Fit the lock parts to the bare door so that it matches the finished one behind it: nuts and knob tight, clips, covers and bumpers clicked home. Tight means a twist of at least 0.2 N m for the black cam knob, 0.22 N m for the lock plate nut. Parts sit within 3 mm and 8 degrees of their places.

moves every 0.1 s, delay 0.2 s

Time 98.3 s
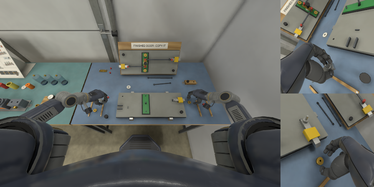C560 R597657328500600500450500587037t515521624i524573626m507573625r490540566l478539559e612594230 L440646319502600502441502419015t515470624i524441625m506440625r490458556l478458551e378579238 E500560

L542500492500477501500e544563495
L546500491500474501500e541552512
L543500493501476500500e534538525
L536502496501480500500e530529529
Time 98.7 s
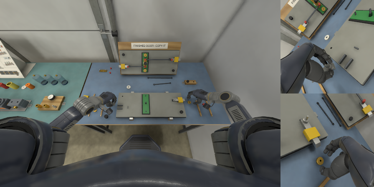C560 R597657328500600500450500587037t515521624i524573626m507573625r490540566l478539559e612594231 L458646317501600502470503405015t515470624i524441625m506440625r490458556l478458551e395605237 E500560

L527507498501485501500e525520525
L518510499501490501500e517512518
L508507499500495500500e508505510
Lt501482495m500510496r500499500l500500499
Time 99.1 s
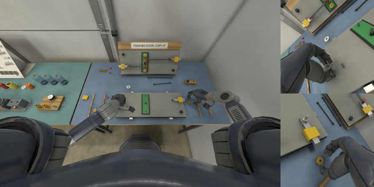C560 R597657328500600500450500587037t515521624i524573626m507573625r490540566l478539559e612594230 L472648315500600504497504400015t515470624i524441625m506440625r490458556l478458551e406614247 E500560

hold
hold
hold
hold
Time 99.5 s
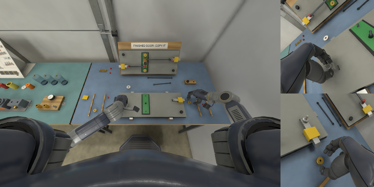C560 R597657328500600500450500587037t515521624i524573626m507573625r490540566l478539559e612594230 L474649315500600504500504400015t515470625i524441625m507440625r490457556l478458551e406614248 E500560

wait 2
L498502499500499503500
L498504499500497505500
L499504499
L500504499
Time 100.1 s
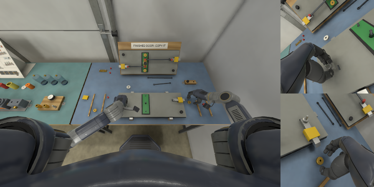C560 R597657328500600500450500587037t515521624i524573626m507573625r490540566l478539559e612594230 L473650316497600504501504400015t515470625i524441625m507440626r490457556l478458551e408615248 E500560

L499504498
L499504498
hold
hold
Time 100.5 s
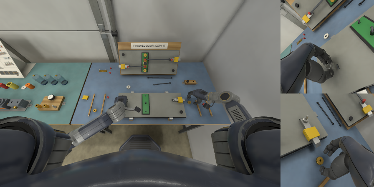C560 R597657328500600500450500587037t515521624i524573626m507573625r490540566l478539559e612594230 L473652315495600504502504400015t515470625i524441625m507440626r490457556l478458551e408615248 E500560

hold
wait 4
L500504499
L500508499
L499506499
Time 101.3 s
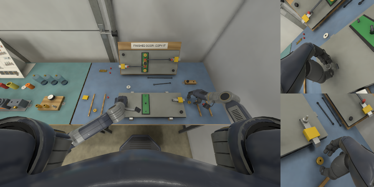C560 R597657328500600500450500587037t515521624i524573626m507573625r490540566l478539559e612594230 L473653315496600504502504400015t515470625i524441625m507440626r490457556l478458551e408615248 E500560

hold
hold
hold
Lt500491498i499504499m499505498
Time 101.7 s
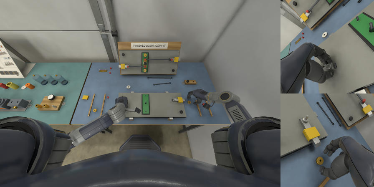C560 R597657328500600500450500587037t515521624i524573626m507573625r490540566l478539559e612594230 L473655315495600504502504400015t515470625i524441625m507440626r490457556l478458551e407615248 E500560

Lt499500500i500501500m500501500
Lt500501500i500498500m500498500
Lt500502500i500497500m500497500
Lt500503500i500496500m500496500
Lt500505500i500493500m500493500r500501502l500501501
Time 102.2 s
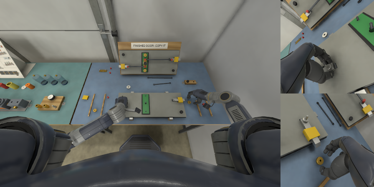C560 R597657328500600500450500587037t515521624i524573626m507573625r490540566l478539559e612594230 L473655315495600504502504400019t514473625i524439625m506438626r490457556l478458551e407615248 E500560

Lt500503500r500500504l501502505
Lt501500499r500501504l501501504
Lr500503504l501502504
Lr500502504l501501504
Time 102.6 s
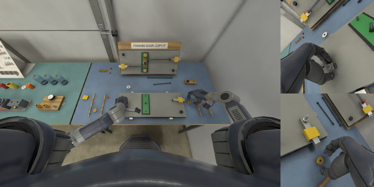C560 R597657328500600500450500587037t515521624i524573626m507573625r490540566l478539559e612594230 L473655315495600504502504400029t514476625i524432625m506432626r490458560l478460554e407615248 E500560

Lr500501505l501501504
Ll500499503
L500498499l500500502
L500496499r500500501l500500501
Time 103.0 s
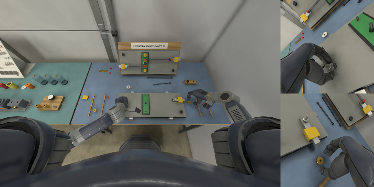C560 R597657328500600500450500587037t515521624i524573626m507573625r490540566l478539559e612594230 L473655315495600504502504400028t515475624i524432625m507431626r490460565l479461559e407615248 E500560

L499492499
L499485499
L499481499
L499480499
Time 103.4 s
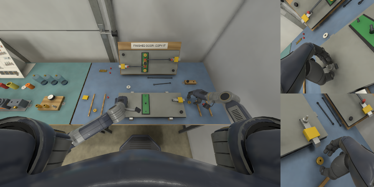C560 R597657328500600500450500587037t515521624i524573626m507573625r490540566l478539559e612594230 L473651315495600504502504400028t515475624i524432625m507431626r490460566l478461559e408615249 E500560

L499485499
L500493499
L500498499
hold
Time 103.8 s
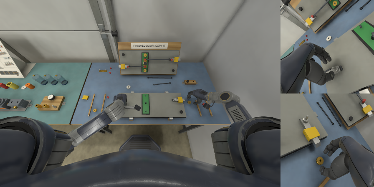C560 R597657328500600500450500587037t515521624i524573626m507573625r490540566l478539559e612594230 L473645315495600504502504400028t515475624i524432625m507431626r490460566l478461559e410617249 E500560

hold
L489500502500495500500t500509500i500491500m500491499e501501495
L478500505500490500500t500512500i500488500m500488499
L471499507500486499500
L465499509500483499500m500495500
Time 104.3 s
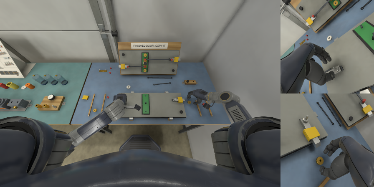C560 R597657328500600500450500587037t515521624i524573626m507573625r490540566l478539559e612594230 L470645316495600503507504400036t515479624i524428625m507427625r490460566l478461559e410617247 E500560

L455500511500479499500
L447501514501474499500e494496492
L441500515501471499500e499499495
L439499516500470499500e509505496
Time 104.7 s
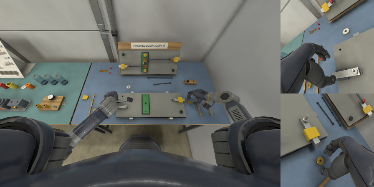C560 R597657328500600500450500587037t515521624i524573626m507573625r490540566l478539559e612594230 L453645321496600502536503407052t515487624i524420625m507420625r490460566l478461559e408615243 E500560

L439500517500470498500e518510501
L439500517500470499500e523513508
L438500516500470500500e514508518
L439502515500470500500e496498526
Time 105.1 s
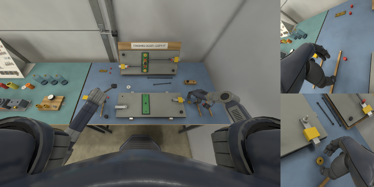C560 R597657328500600500450500587037t515521624i524573626m507573625r490540566l478539559e612594230 L426645329498600501574502432052t515487624i524420625m507420625r490460566l478461559e414619244 E500560

L441505516500471500500e486491529
L446508515500473499500e485489528
L459515511500480500500e490491520
L473521507500487500500e496496512
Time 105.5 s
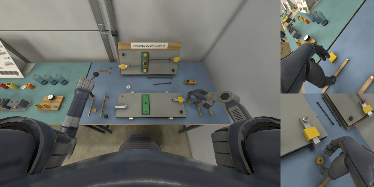C560 R597657328500600500450500587037t515521624i524573626m507573625r490540566l478539559e612594230 L400646336500600499596500471052t515487624i524420625m507420625r490460566l478461559e411616255 E500560

L486523503501493501500e501500504
L496521500
L500513498
L500504499500500500500
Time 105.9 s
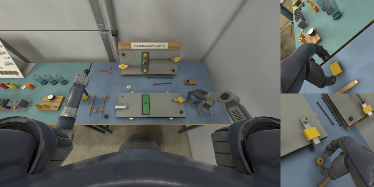C560 R597657328500600500450500587037t515521624i524573626m507573625r490540566l478539559e612594230 L390656339500600499599500489052t515487624i524420625m507420625r490460566l478461559e410616258 E500560

hold
hold
L500504499
L500509499
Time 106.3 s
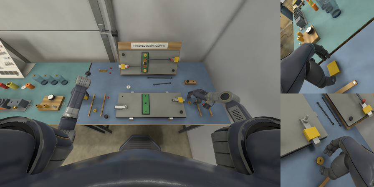C560 R597657328500600500450500587037t515521624i524573626m507573625r490540566l478539559e612594230 L390658339500600500599500489052t515487624i524420625m507420625r490460566l478461559e411616258 E500560

L499511499500501500500
L499510500
L500507499
L500504499
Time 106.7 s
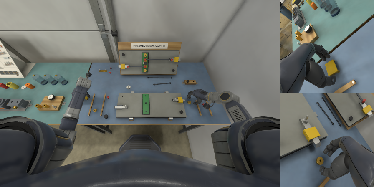C560 R597657328500600500450500587037t515521624i524573626m507573625r490540566l478539559e612594230 L390662339500600499599500488052t515487624i524420625m507420625r490460566l478461559e412616257 E500560

L500502499
L500501499
hold
hold
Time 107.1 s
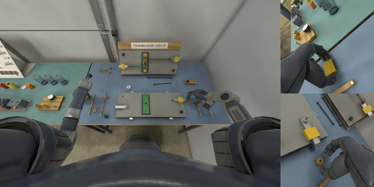C560 R597657328500600500450500587037t515521624i524573626m507573625r490540566l478539559e612594230 L390664339500600499599500488052t515487624i524420625m507420625r490460566l478461559e412617257 E500560

Lt500495500i500504500m500504500
Li500505500m500505500
Lt500495500i500505500
Lt500496500i500505500m500505500
Lt500497500i500505500m500505500
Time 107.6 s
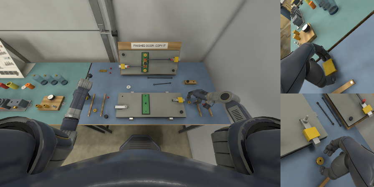C560 R597657328500600500450500587037t515521624i524573626m507573625r490540566l478539559e612594230 L390664339500600499599500488044t515483624i524424625m507423625r490460566l478461559e412617257 E500560

Lt500497500i500505500m500505500
Lt500501500i500505500m500505500
Lt500499500i500501500m500501500
Lt500492499i499502499m500502499r500500499l501500499
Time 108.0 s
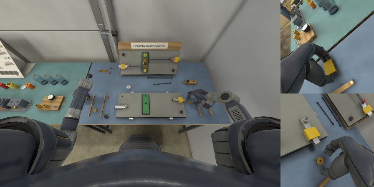C560 R597657328500600500450500587037t515521624i524573626m507573625r490540566l478539559e612594230 L390664339500600499599500488038t515481624i524429626m507428625r490460566l478461559e412617257 E500560

Lt501485498i499504499m500503499r500500497l501500497
Lt501484497i499506498m499505498
Li499508498m499507498r500500497
Lm500508498r500500497l501499497
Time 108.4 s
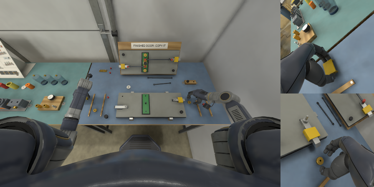C560 R597657328500600500450500587037t515521624i524573626m507573625r490540566l478539559e612594230 L390664339500600499599500488036t515480624i524429625m507429625r490460564l479461558e412617257 E500560

Lm500508498
Lr500500497
L500499499r500499497l500500498
L500497499
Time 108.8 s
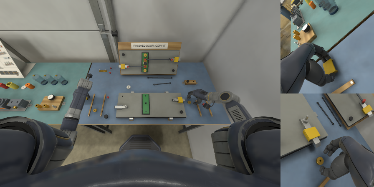C560 R597657328500600500450500587037t515521624i524573626m507573625r490540566l478539559e612594230 L390664339500600499599500488035t515479624i523429625m506429625r490460561l479460555e412617257 E500560

L499493499
L499488499i500508499m500507498r500499498l500499498
L500484499
L500480499
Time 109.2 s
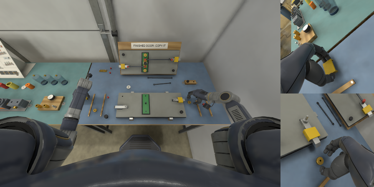C560 R597657328500600500450500587037t515521624i524573626m507573625r490540566l478539559e612594230 L390662339500600499599500488035t515480624i523429625m506429625r490459558l479460553e412617257 E500560

L502476499500501500500r499499499l500499499e492495502
L511475496500506500500e495498497
L522477492500513500500e501503489
L535483487500520500500e509508480
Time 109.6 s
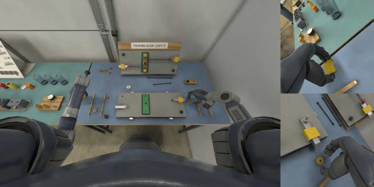C560 R597657328500600500450500587037t515521624i524573626m507573625r490540566l478539559e612594230 L391652339499600500599500486035t515480624i524430625m507429625r490458556l478459551e410615257 E500560

L546489483500526500500e515510473
L552494482499530500500e519511470
L554497482499531500500e515507470
L554499483500530500500e501499474
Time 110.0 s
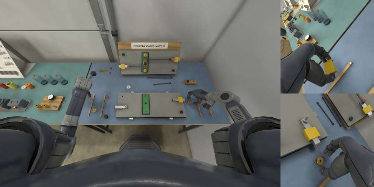C560 R597657328500600500450500587037t515521624i524573626m507573625r490540566l478539559e612594230 L408646333499600500589501454035t515480624i524430625m507429625r490458556l478459551e416620246 E500560

L554499483500530500500e472485485
L553500482499531500500e453474500
L552502481498531500500e461476507
L551502481498530500500
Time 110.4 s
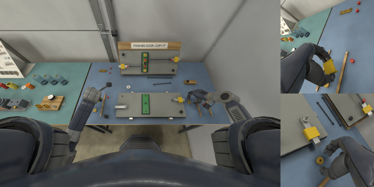C560 R597657328500600500450500587037t515521624i524573626m507573625r490540566l478539559e612594231 L432645326497600500559502419035t515480624i524430625m507429625r490458556l478459551e406614240 E500560

L549501483499528500500
L541502486499523500500
L532504488499518500500
L523507491499514499500
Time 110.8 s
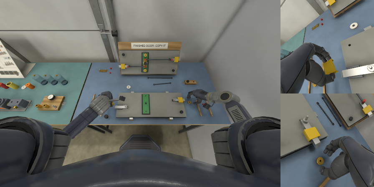C560 R597657328500600500450500587037t515521624i524573626m507573625r490540566l478539559e612594230 L454646318496600500518500402035t515480624i524430625m507429625r490458556l478459551e400610244 E500560

L515510494500510499500
L507507497
L501502498500501500500
hold
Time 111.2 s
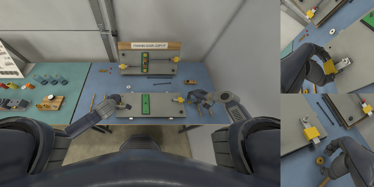C560 R597657328500600500450500587037t515521624i524573626m507573625r490540566l478539559e612594230 L463649315496600499499499400035t515480624i524430625m507429625r490458556l478459551e399609247 E500560

hold
L499501500500499498500
L498503500500498496500
L499504499
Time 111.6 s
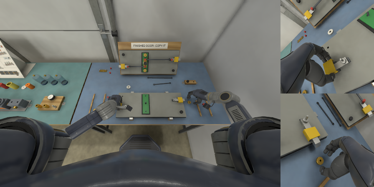C560 R597657328500600500450500587037t515521624i524573626m507573625r490540566l478539559e612594230 L463650315497600499500499400035t515480624i524430625m507429625r490458556l478459551e398609246 E500560

L499504499
L499504499
L499504499
hold
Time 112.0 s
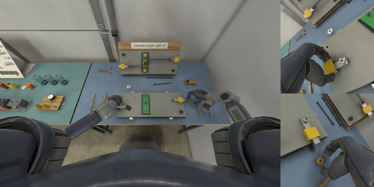C560 R597657328500600500450500587037t515521624i524573626m507573625r490540566l478539559e612594230 L463651315500600499501499400035t515480624i524430625m507429625r490458556l478459551e398608245 E500560

L500501499
hold
hold
L499503499
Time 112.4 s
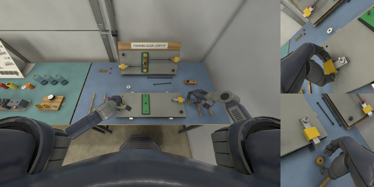C560 R597657328500600500450500587037t515521624i524573626m507573625r490540566l478539559e612594230 L463652315500600499501499400035t515480624i524430625m507429625r490458556l478459551e398608245 E500560

L499506499
hold
hold
hold
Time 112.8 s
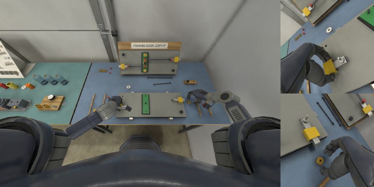C560 R597657328500600500450500587037t515521624i524573626m507573625r490540566l478539559e612594230 L463654315500600499501499400035t515480624i524430625m507429625r490458556l478459551e398608245 E500560

L500500499t503477494i498512497m499511496l500500501
Lt504468490i498516495m499515494
L500501499r500499500
Lt503467489i498517495m499516494l501500500
L499503499
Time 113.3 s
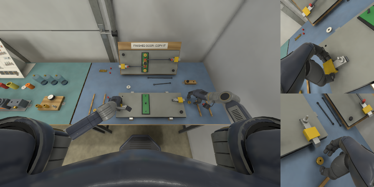C560 R597657328500600500450500587037t515521624i524573626m507573625r490540566l478539559e612594230 L463654315500600499501499400034t515479624i524430625m506430625r489458556l478458551e398608245 E500560

L499505499r500500499
L499507499
L499510499
L499511499
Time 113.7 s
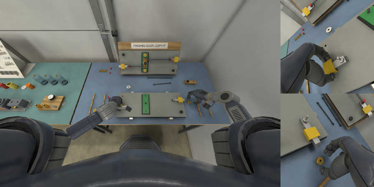C560 R597657328500600500450500587037t515521624i524573626m507573625r490540566l478539559e612594231 L463655316500600500501500400034t515479624i524430625m506430624r490457556l478458551e397608245 E500560

L499512499
hold
hold
L499507499
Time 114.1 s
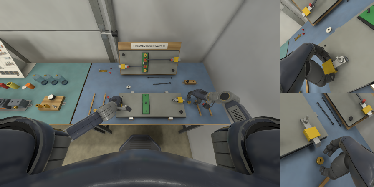C560 R597657328500600500450500587037t515521624i524573626m507573625r490540566l478539559e612594231 L463655316500600500501500400034t515479624i523431625m505431624r490457556l478458551e397608246 E500560

L499502499
L499500499
L499499499
L499498499
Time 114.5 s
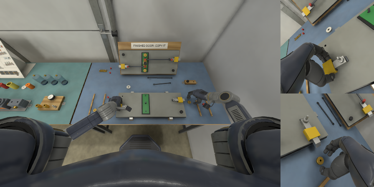C560 R597657328500600500450500587037t515521624i524573626m507573625r490540566l478539559e612594231 L463655315500600499501499400034t515479624i523431625m506430624r490457556l478458551e398608245 E500560

L499496499
hold
L500497499
hold
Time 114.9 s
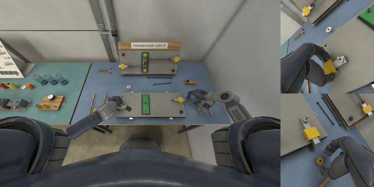C560 R597657328500600500450500587037t515521624i524573626m507573625r490540566l478539559e612594230 L463654315500600499501499400034t515479624i524430625m506430625r490457556l478458551e397608245 E500560

hold
L500499499t501483496i499508498m500508497
L500501499t500501500i500501500m500501500
Lt500501500i500498500m500499500
Lt500502500i500497500m500497500
L499498498t500503500i500496500m500496500
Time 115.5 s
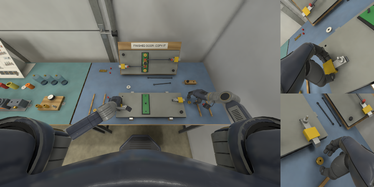C560 R597657328500600500450500587037t515521624i524573626m507573625r490540566l478539559e612594230 L463654315500600500501500400036t515481624i523430625m506430625r490457556l478458551e398608245 E500560

L499495499t500505500i500494500m500493500r500501502l500501502
L499490499t500504500m500495500r501503503l500501504
L499486499t500501500r500502506l500501503e503503499
L499490499r500501504l501501505
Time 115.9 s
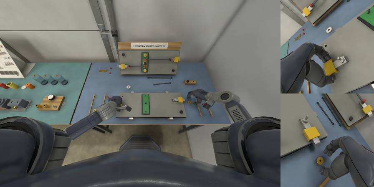C560 R597657328500600500450500587037t515521624i524573626m507573625r490540566l478539559e612594230 L463653315500600499501499400046t515485624i524424625m506424625r490458557l478459552e397608246 E500560

Lr500500503
Lm501499500r500500502l501501504
Lr500500502
R499500499501499500500 Lr500500502
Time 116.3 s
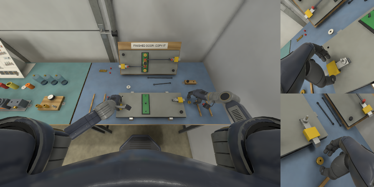C560 R597657328500600500450500587037t515521624i524573626m507573625r490540566l478539559e612594230 L463650315500600499501499400048t515485624i524422625m506422625r490460562l479460557e398608245 E500560

R498502499501495500500 Lr500500502l500500501
R497504499500492500500 Lr500500502
R497507499500494500500
R498509499
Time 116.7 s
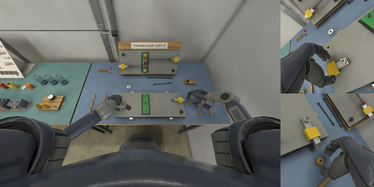C560 R597658328500600500446500584037t515521624i524573626m507573625r490540566l478539559e612595232 L463650315500600499501499400048t515485624i524422625m507421625r490460565l479461559e398608245 E500560

R499510499
R500510499
R499507499e500500502
R499504499
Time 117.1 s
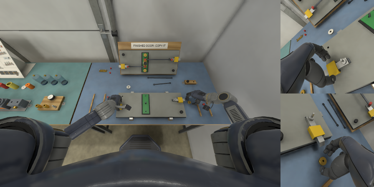C560 R596662328500600500443500582037t515521624i524573626m507573625r490540566l478539559e611597232 L463650315500600499501499400048t515485624i524422625m507421625r490460566l479461560e398608245 E500560

R500502499
hold
hold
hold
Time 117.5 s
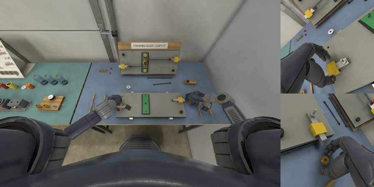C560 R596664328500600500443500582037t515521624i524573626m507573625r490540566l478539559e611597233 L463650315500600499501499400048t515485624i524422625m507421625r490460566l479461560e398608245 E500560

Rt500505500i500494500m500495500
hold
Ri500494500m500495500
Rt500503501i500494500m500495500
Rt500503501i500494500m500495500
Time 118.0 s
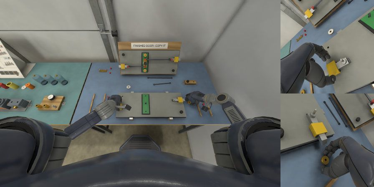C560 R596664328500600500443500582027t515525624i524567626m507568625r490540566l478539559e611597233 L463650315500600499501499400048t515485624i524422625m507421625r490460566l479461560e398608245 E500560

Rt500504500i500494500m500495500
Rt500506500i500493500m500495500
Rt500501500i500499500m500495500
Rt501504499i499497499m500499499
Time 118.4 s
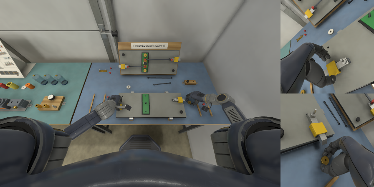C560 R596664328500600500443500582020t515528625i524562626m507563626r490540566l478539559e611597233 L463650315500600499501499400048t515485624i524422625m507421625r490460566l479461560e398608245 E500560

Rt501509497i499496498m499498498r500500499l501500499
Rt501513496i499494498m499497498r500500497l501500497
Rm500496498
Ri499493498m500495498r500500497
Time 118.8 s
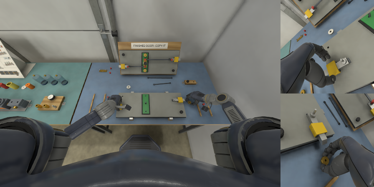C560 R596664328500600500443500582018t515529624i524562626m506563625r490540565l479539558e611597233 L463650315500600499501499400048t515485624i524422625m507421625r490460566l479461560e398608245 E500560

Rr500500497l501500498
Rm500494498l501501498
Rt502511497r500500497l500500498
Ri499493498r500500497l500500498
